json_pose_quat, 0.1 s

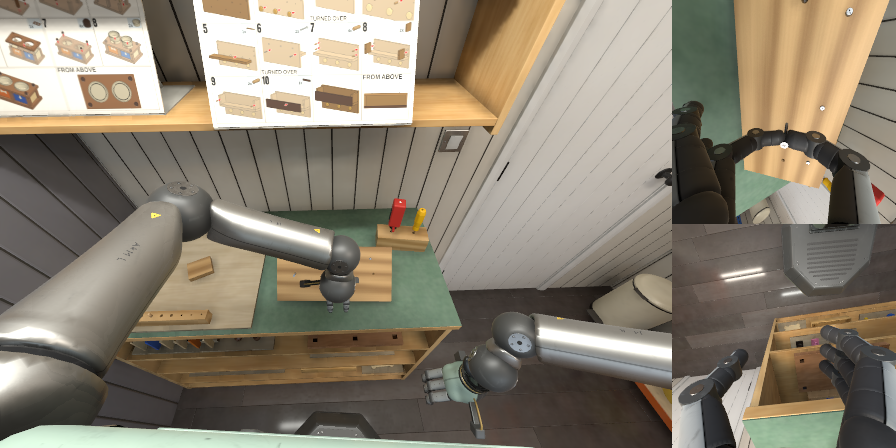R 258 -280 898, -1 0 -100, 0 100 0, 84, tips 0 -52 145, 23 49 146, 0 50 147, -23 50 147. L 517 13 990, 55 2 -84, 83 5 55, 0, tips 0 10 129, 23 -91 138, 0 -7 130, -23 -91 138. Base. Head 2 47. Camera 135 2 1643, 68 3 -73, 4 -100 0
{"right": {"position": [0.258, -0.280, 0.898], "rotation": [0.003, 0.002, -1.000, -0.002], "gripper": 0.084, "thumb": [0.000, -0.052, 0.145], "index": [0.023, 0.049, 0.146], "middle": [0.000, 0.050, 0.147], "ring": [-0.023, 0.050, 0.147]}, "left": {"position": [0.517, 0.013, 0.990], "rotation": [0.202, 0.658, 0.697, 0.202], "gripper": 0.000, "thumb": [0.000, 0.010, 0.129], "index": [0.023, -0.091, 0.138], "middle": [0.000, -0.007, 0.130], "ring": [-0.023, -0.091, 0.138]}, "base": [0.000, 0.000, 0.000], "head": [0.040, 0.820]}

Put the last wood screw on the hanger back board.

{"right": {"position": [0.258, -0.281, 0.898], "middle": [0.000, 0.049, 0.147]}, "left": {"position": [0.518, -0.036, 0.988], "rotation": [0.222, 0.652, 0.690, 0.223], "thumb": [0.000, 0.009, 0.127], "index": [0.023, -0.092, 0.137], "middle": [0.000, -0.003, 0.128]}, "head": [0.038, 0.820]}
